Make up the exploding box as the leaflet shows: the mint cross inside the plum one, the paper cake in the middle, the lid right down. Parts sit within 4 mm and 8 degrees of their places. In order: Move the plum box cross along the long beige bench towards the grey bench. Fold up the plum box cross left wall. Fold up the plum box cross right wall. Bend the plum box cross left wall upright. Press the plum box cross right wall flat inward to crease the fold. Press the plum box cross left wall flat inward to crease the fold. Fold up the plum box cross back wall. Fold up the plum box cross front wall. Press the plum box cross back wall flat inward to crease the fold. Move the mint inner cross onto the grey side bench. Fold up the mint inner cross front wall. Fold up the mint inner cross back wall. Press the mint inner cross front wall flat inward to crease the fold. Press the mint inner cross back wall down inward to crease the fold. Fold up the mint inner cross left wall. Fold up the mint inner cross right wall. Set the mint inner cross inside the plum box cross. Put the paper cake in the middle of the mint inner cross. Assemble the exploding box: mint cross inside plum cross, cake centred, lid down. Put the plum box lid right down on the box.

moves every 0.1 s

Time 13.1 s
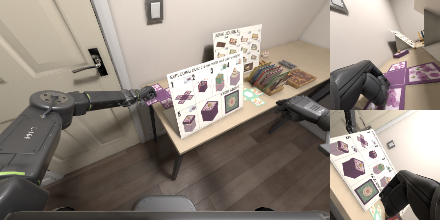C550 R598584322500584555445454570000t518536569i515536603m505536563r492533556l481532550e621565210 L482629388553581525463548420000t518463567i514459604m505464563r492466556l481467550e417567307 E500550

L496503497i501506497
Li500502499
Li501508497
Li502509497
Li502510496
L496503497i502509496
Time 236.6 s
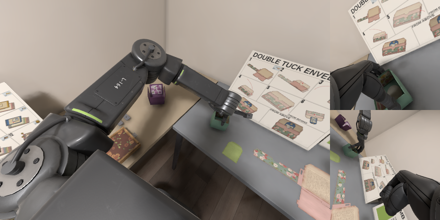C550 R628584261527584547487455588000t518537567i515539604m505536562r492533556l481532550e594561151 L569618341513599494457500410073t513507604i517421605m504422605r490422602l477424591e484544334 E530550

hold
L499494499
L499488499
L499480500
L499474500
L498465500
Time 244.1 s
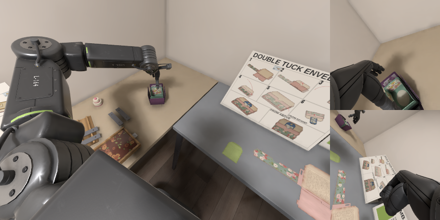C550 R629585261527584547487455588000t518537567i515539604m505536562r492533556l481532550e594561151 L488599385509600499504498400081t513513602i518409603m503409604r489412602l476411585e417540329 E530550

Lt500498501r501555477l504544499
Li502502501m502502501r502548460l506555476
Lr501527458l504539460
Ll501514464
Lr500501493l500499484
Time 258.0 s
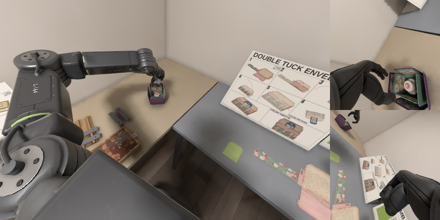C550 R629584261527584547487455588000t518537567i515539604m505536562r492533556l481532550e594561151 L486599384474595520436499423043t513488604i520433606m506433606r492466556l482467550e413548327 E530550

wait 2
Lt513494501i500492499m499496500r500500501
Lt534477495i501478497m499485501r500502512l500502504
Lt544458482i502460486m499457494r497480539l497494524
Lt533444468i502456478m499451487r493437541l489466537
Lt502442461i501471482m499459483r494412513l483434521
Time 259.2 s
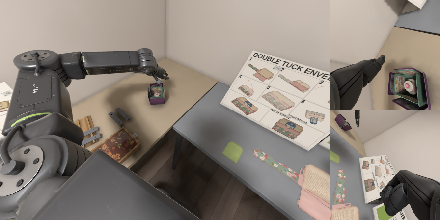C550 R629584261527584547487455588000t518537567i515539604m505536562r492533556l481532550e594561151 L486599384474595520436499423018t548416566i519390592m503382596r486388591l466404578e413548327 E530550

Lt482535508i496568514m502581473r506578481l513559494
Lt474537498i499551502m502553461r505561459l514557472
Lt479528494m502518470r503528461l506535464
Lt487514495r501505481
Lt494506498i500502500m500501494r500501494l503500491
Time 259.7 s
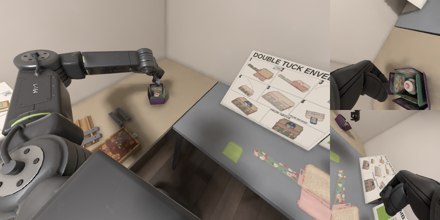C550 R629584261527584547487455588000t518537567i515539604m505536562r492533556l481532550e594561151 L486599384474595520437499423000t521460569i514458605m505463567r491466560l480468553e413548327 E530550

L499500500499500498500t498502499r500500496l502500497
L498502500499497491500t499502499i500502499
L496504500498493482500t499501499
L495508500497489473500i500499500
L494510501496487468500t499500500i500499501
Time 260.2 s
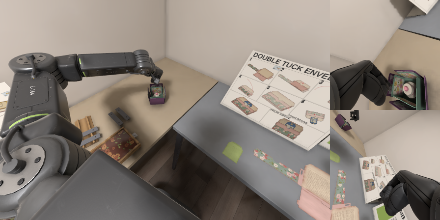C550 R629584261527584547487455588000t518537567i515539604m505536562r492533556l481532550e594561151 L486601384487598517441506419000t519463568i515461604m505464563r491466556l482468550e410549325 E530550

L494509501496488470500i500499500
L495507500497491475500i500499500
L497504499498495484500
L498502499i500501500
hold
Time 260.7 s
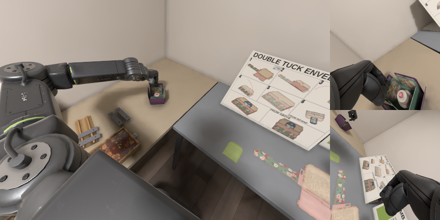C550 R629584261527584547487455588000t518537567i515539604m505536562r492533556l481532550e595561151 L485604384516598513455519413000t518463568i515460604m505464563r491466556l482468550e404552320 E530550

Li500501500
Li500499500
hold
L502500500
L515504501
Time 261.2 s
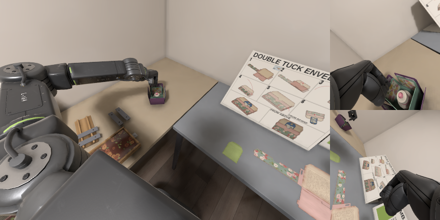C550 R629584261527584547487455588000t518537567i515539604m505536562r492533556l481532550e595561151 L485604384516598513455519413000t518463568i515462604m505464563r491466556l482468550e404552320 E530550

L530509502i500499500
L543513503
L546515503i500499500e537503526
L536518501i500499500e531504520
L521521500e520506512
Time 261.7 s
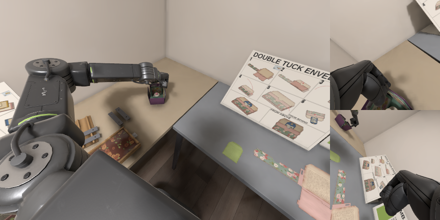C550 R629584261527584547487455588000t518537567i515539604m505536562r492533556l481532550e594561151 L500609385516598513455519413000t518463568i515463604m505464563r491466556l482468550e414553328 E530550

L506521499i500499500
L497518499
L490512499i500499500
L485506499
L486502498
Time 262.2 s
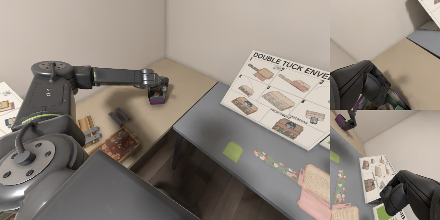C550 R629584261527584547487455588000t518537567i515539604m505536562r492533556l481532550e594561151 L498615385516598513455519413000t518463568i515463604m505464563r491466556l482468550e415556328 E530550

L489500498i500499500
hold
L498499499
L502497500
L505492500
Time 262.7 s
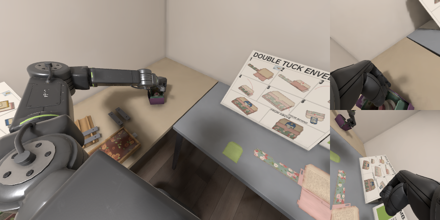C550 R629584261527584547487455588000t518537567i515539604m505536562r492533556l481532550e594561151 L497615385516598513455519413000t518463568i515463603m505464563r491466556l482468550e413556327 E530550

L505484500
L503477501
L494480510
L484486521
L473494533
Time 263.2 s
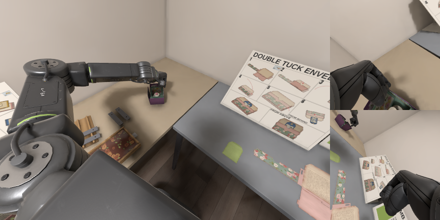C550 R629584261527584547487455588000t518537567i515539604m505536562r492533556l481532550e594561151 L496609389516598513455519413000t518464568i515463603m505464563r491466556l482468550e413554327 E530550

L466498541
L465499542
L468500538
L478507526
L487515515
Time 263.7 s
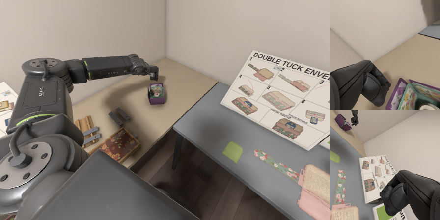C550 R629584261527584547487455588000t518537567i515539604m505536562r492533556l481532550e595561151 L484609403517598513455519413000t518464568i515463603m505464563r491466556l482468550e413553327 E530550

L494520504
L498518497
L500512492
L501505488
L501501486
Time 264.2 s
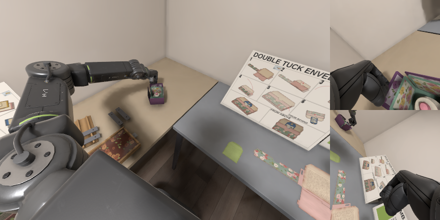C550 R629584261527584547487455588000t518537567i515539604m505536562r492533556l481532550e594561151 L484615402516598513455519413000t518464568i515463603m505464563r491466556l482468550e413555327 E530550

L500500484
L500500484
L501500484
L501499488
L501499492
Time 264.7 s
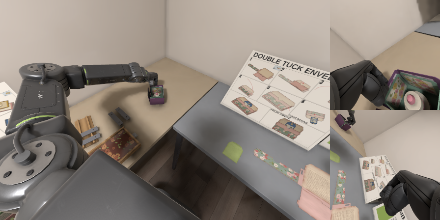C550 R629584261527584547487455588000t518537567i515539604m505536562r492533556l481532550e595561151 L484615396516598513455519413000t518464568i515463603m505464563r491466556l482468550e410555325 E530550

L500499495
L500499498
L499496501
L499492504e502494502
L499484505
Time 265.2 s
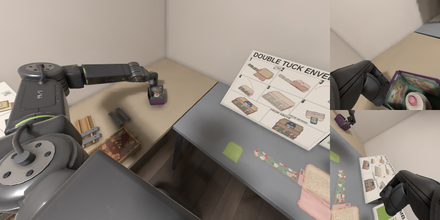C550 R629584261527584547487455588000t518537567i515539604m505536562r492533556l481532550e595561151 L484614396517598513455519413000t518464568i515463603m505464563r491466556l482468550e410555325 E530550

L498478503
L491480494
L482487484
L472494473
L467497467
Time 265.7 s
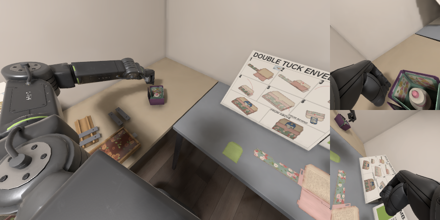C550 R629584261527584547487455588000t518537567i515539604m505536562r492533556l481532550e594561151 L479608392516598513455520413000t518464568i515463603m505464563r491466556l482468550e405553321 E530550

L466499466
L469501469
L478509478
L487517487
L496520495
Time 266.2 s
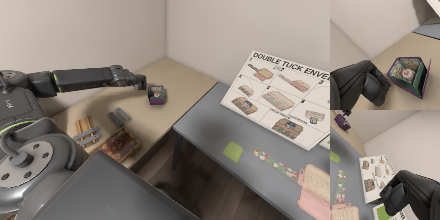C550 R629584261527584547487455588000t518537567i515539604m505536562r492533556l481532550e595561152 L470611383516598513455520413000t518464568i515463603m505464563r491466556l482468550e396553311 E530550

L502518498
L509512500
L513506500
L513502500
L509500500
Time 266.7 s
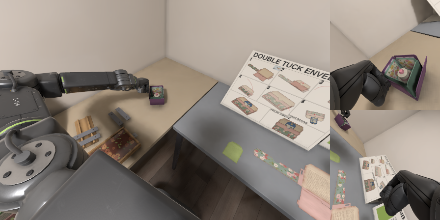C550 R629584261527584547487455588000t518537567i515539604m505536562r492533556l481532550e595561151 L473615383516598513455519413000t518464568i515463603m505464563r491466556l482468550e398554314 E530550

L505499500
L501498500
L497496499
L494494499
L494494498
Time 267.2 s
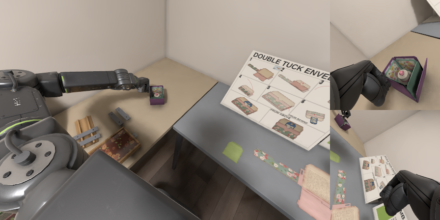C550 R629584261527584547487455588000t518537567i515539604m505536562r492533556l481532550e595561151 L473614383516598513455519413000t518464568i515463603m505464563r491466556l482468550e398554314 E530550

hold
hold
hold
hold
L499489499
L499481498
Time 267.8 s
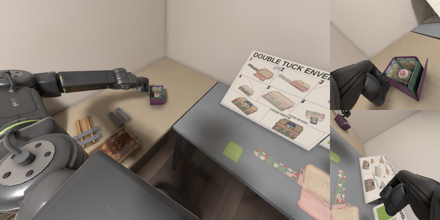C550 R629584261527584547487455588000t518537567i515539604m505536562r492533556l481532550e595561151 L472613383516598513455519413000t518464568i515463603m505464563r491466556l482468550e397554313 E530550

L506480489
L516487478
L526494466
L533498459
L533499458
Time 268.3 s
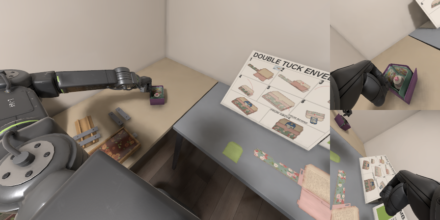C550 R629584261527584547487455588000t518537567i515539604m505536562r492533556l481532550e595561151 L479609375516598513455519413000t518464568i515463603m505464563r491466556l482468550e397553313 E530550

L530500462
L521508473
L512516484e508501509
L504520494
L500518501
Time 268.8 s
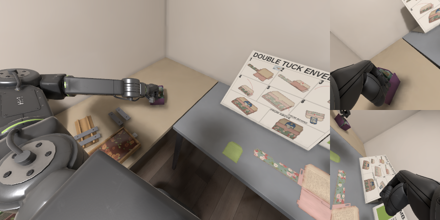C550 R629584261527584547487455588000t518537567i515539604m505536562r492533556l481532550e595561151 L487612365516598513455519413000t518464568i515463603m505464563r491466556l482468550e400554316 E530550

L499511508
L498506514
L498502518
L498500519
L498499515
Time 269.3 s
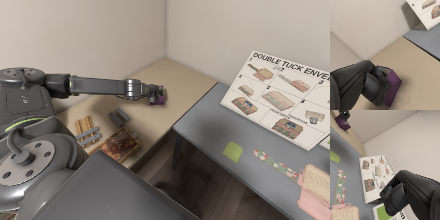C550 R629584261527584547487455588000t518537567i515539604m505536562r492533556l481532550e595561151 L486616370516598513455519413000t518464568i515463603m505464563r491466556l482468550e401554318 E530550

L498499510
hold
L499499501
L500496497
L500492494
